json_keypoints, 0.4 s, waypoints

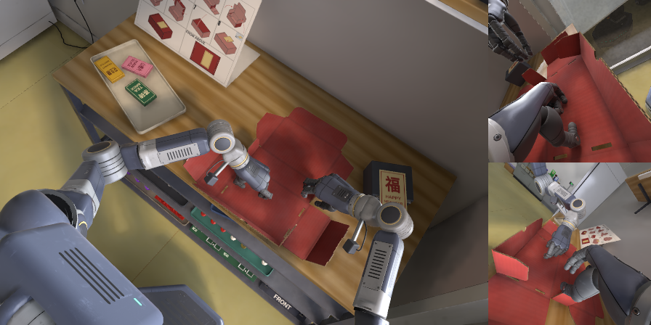R 572 -103 930, 7 33 -94, -3 94 33, 25, tips 15 27 124, 24 67 125, 6 67 125, -10 40 66, -22 39 59. L 518 50 819, 1 -1 -100, -22 97 -1, 27, tips 15 -18 106, 16 -76 107, 6 -44 74, -10 -40 66, -21 -39 59. Base. Camera 121 -151 1889, 38 23 -89, 65 -76 8
{"right": {"points": [563.5, -142.1, 1043.5, 572.7, -124.2, 923.1, 571.5, -81.4, 937.8], "thumb": [15.0, 26.5, 123.9], "index": [23.5, 66.8, 125.3], "middle": [5.8, 66.8, 124.8], "ring": [-9.6, 40.1, 65.9], "little": [-21.6, 39.3, 59.1]}, "left": {"points": [516.5, 51.5, 938.7, 512.3, 73.1, 818.4, 522.8, 27.6, 818.9], "thumb": [15.4, -18.0, 106.4], "index": [16.2, -75.8, 107.3], "middle": [6.3, -43.6, 74.1], "ring": [-9.7, -39.8, 66.4], "little": [-21.3, -39.0, 59.4]}, "base": [0.0, 0.0, 0.000]}

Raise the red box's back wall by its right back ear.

{"right": {"points": [620.6, -114.0, 1040.0, 637.5, -127.4, 919.7, 633.7, -81.5, 922.9], "thumb": [15.0, 25.7, 124.2], "index": [23.5, 67.0, 125.4], "middle": [5.8, 67.2, 124.9], "ring": [-9.6, 40.2, 66.2], "little": [-21.4, 39.3, 59.3]}, "left": {"points": [515.6, 51.5, 925.0, 510.1, 75.9, 805.1, 520.9, 27.2, 805.0], "thumb": [15.6, -16.0, 107.4], "index": [15.2, -78.8, 110.3], "middle": [6.3, -43.6, 74.5], "ring": [-9.7, -39.8, 66.5], "little": [-20.9, -39.1, 59.0]}, "base": [-0.1, -0.2, 0.000]}
